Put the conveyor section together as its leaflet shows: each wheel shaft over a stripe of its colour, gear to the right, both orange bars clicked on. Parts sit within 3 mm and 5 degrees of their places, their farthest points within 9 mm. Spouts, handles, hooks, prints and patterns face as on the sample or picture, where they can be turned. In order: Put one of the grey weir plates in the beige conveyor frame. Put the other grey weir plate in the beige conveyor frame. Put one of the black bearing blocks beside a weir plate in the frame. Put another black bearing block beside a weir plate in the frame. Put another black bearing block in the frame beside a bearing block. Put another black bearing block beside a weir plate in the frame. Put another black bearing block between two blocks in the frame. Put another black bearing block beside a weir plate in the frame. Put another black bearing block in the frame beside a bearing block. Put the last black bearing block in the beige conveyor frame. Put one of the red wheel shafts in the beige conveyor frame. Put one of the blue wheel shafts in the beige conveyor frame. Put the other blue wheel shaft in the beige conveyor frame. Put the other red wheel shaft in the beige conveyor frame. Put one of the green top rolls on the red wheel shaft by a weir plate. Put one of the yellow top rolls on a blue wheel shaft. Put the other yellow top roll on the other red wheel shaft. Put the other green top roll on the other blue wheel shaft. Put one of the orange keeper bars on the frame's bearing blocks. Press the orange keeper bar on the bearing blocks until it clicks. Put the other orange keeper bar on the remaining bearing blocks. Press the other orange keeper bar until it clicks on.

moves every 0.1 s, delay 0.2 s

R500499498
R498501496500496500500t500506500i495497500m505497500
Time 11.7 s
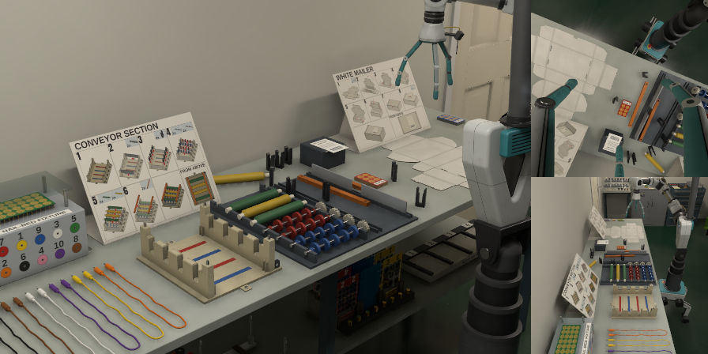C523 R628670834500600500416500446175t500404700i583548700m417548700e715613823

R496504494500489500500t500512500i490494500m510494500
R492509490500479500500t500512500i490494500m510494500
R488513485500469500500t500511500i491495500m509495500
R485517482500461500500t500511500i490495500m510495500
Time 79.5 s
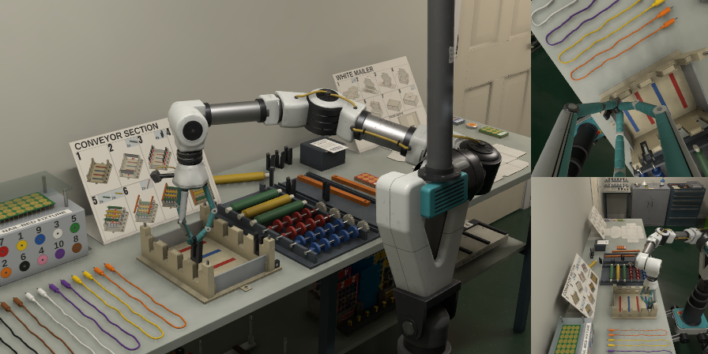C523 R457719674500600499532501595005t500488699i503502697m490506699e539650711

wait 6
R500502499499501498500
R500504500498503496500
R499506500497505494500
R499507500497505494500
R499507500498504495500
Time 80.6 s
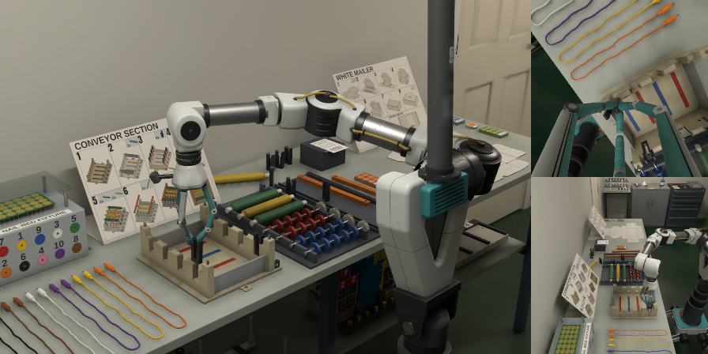C523 R457720674502600498534501594005t500488699i503502697m490506699e538651711

R500509500
R501512499
R501516500
R501519500
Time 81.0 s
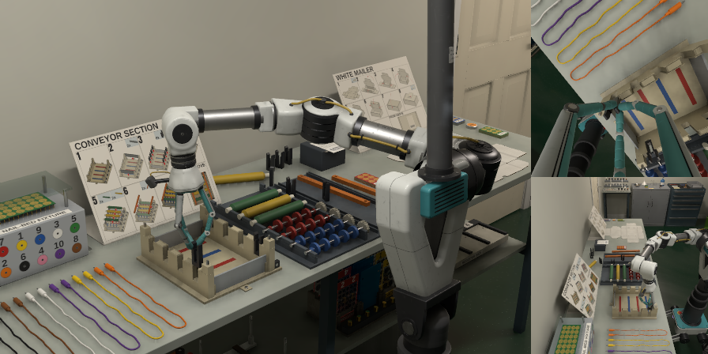C523 R457723674507600495538502593005t500488699i503502697m490506699e536654707

R501521499
R501520499
R501517499
R501511499
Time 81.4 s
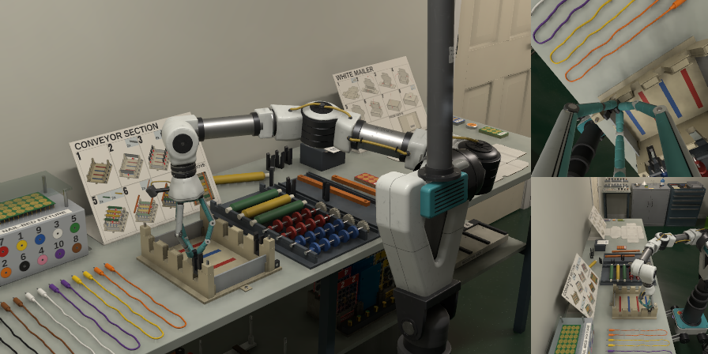C523 R457729674508600495538501593005t500488699i503502697m490506699e536657708

hold
hold
hold
Rt500503500m502495499
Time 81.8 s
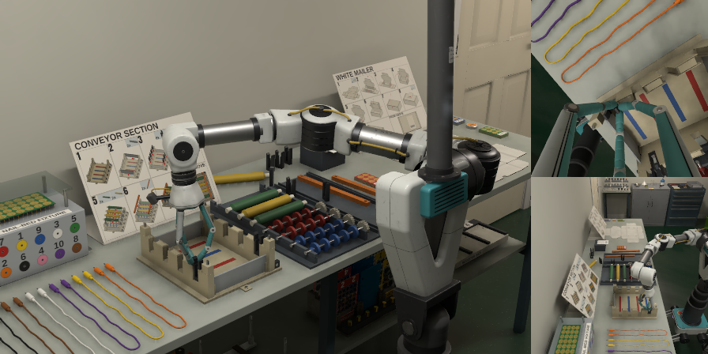C523 R457733674507600495538502593005t500488699i503502697m490506699e536660709

Rt500501500m501498500
Rt500499500m499500500
Ri501501500m499501500
Rt500498499i502501500m498501499
Rt500497500i503502500m498501500
Rt500495500i507504501m496502500
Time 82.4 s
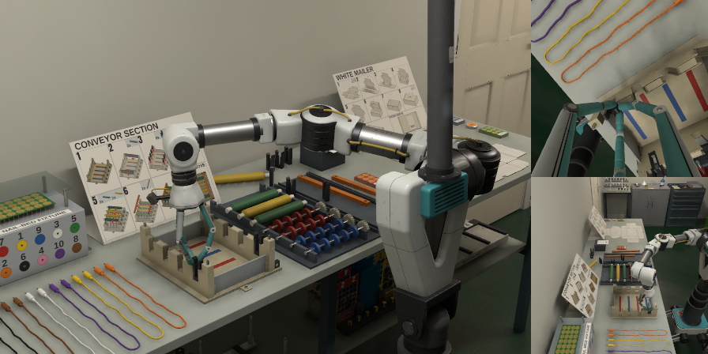C523 R457733674507600495538502593007t500487699i504502697m489507700e536660709

Ri509505501
Rt500498500i508504501m497501500
Ri505503501
hold
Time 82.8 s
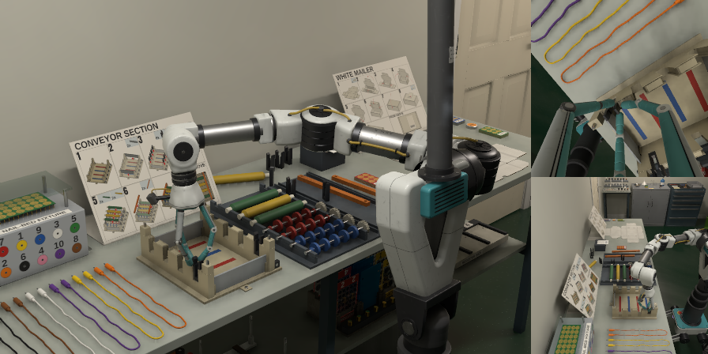C523 R457733674507600495538502593018t500482699i510506698m486509700e536660709

hold
R500487499t500494500i506504500m494503500
R501476501t500489500i511506500m490506500
R507467512500501500500m491505500
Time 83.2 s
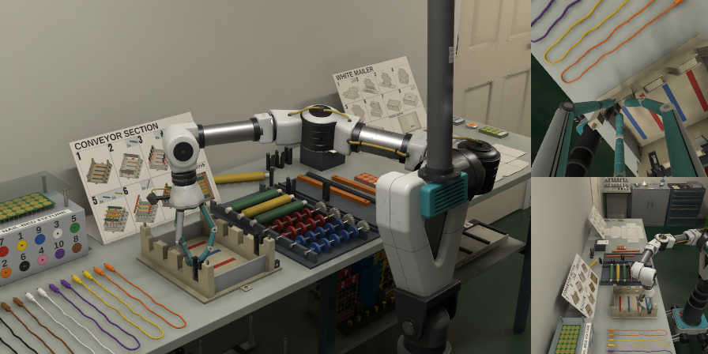C523 R457733674508600495538502593023t500481699i515509699m484509699e536660709

R515466525500502500500
R525475543501503501500
R533486557501503501500
R538494565501504501500
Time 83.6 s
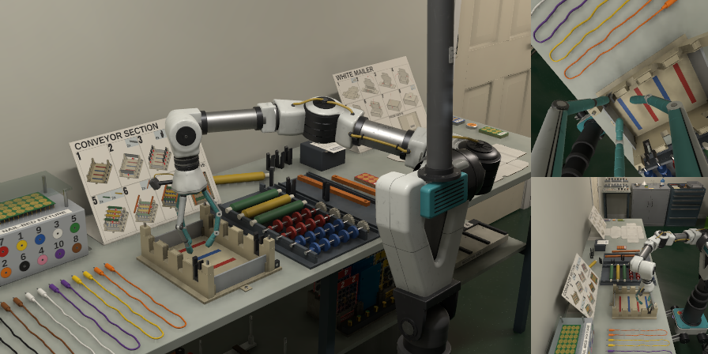C523 R460724679507600495539501592046t500471699i526515699m475515700e538655711

R540497568501504501500
R540498568501504501500e546494552
R540499567501504501500e548496548
R540499567501505501500
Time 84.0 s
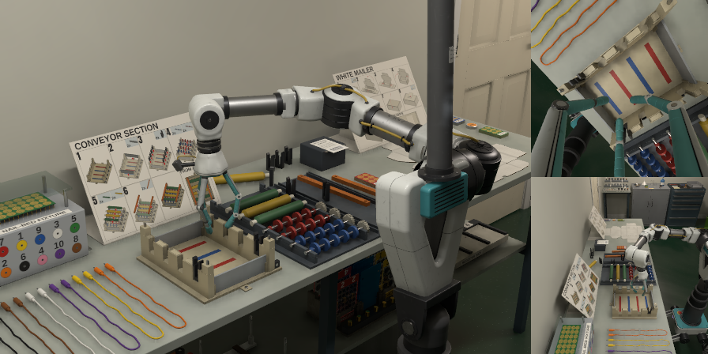C523 R472722700505600496543501590046t500471699i526515699m474515700e551652729

R539499567501505501500
R539499567501504501500
R539499567501504500500
R539499567501504500500
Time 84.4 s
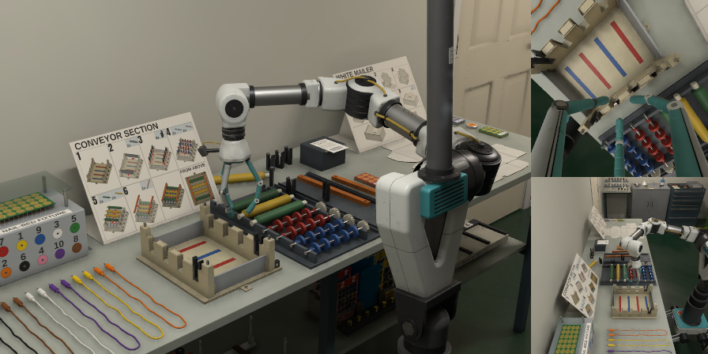C523 R485722723503600497547501588046t500471699i526515699m474515700e567651745

R539499568501505501500
R539499567502505501500
R539499567502505501500
R538499566502504501500e540501515
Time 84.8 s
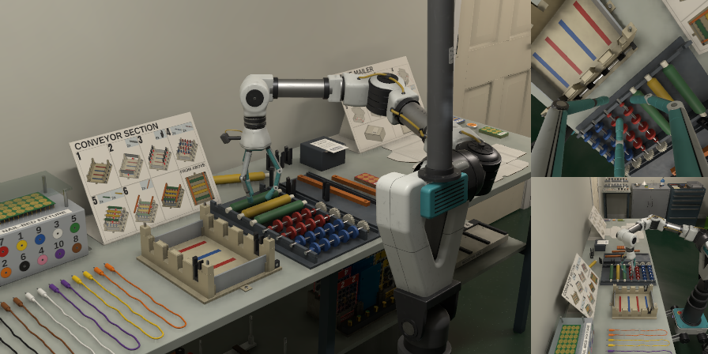C523 R498722745502600498552501586046t500471699i526515699m474515700e583652754

R536499563502504501500
R531499553
R524498540501503500500
R514498524
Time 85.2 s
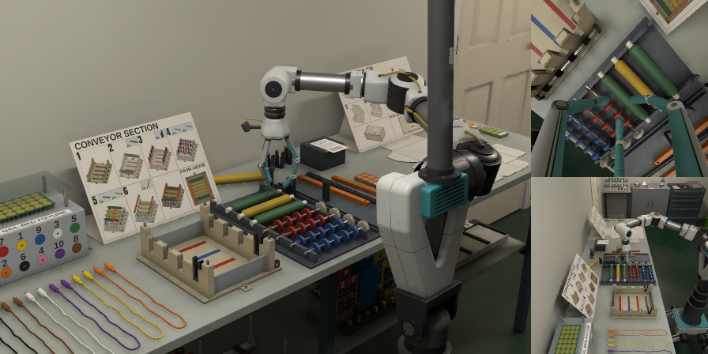C523 R510722767500600499556500583046t500471699i526515699m474515700e598652760

hold
hold
hold
R500499498
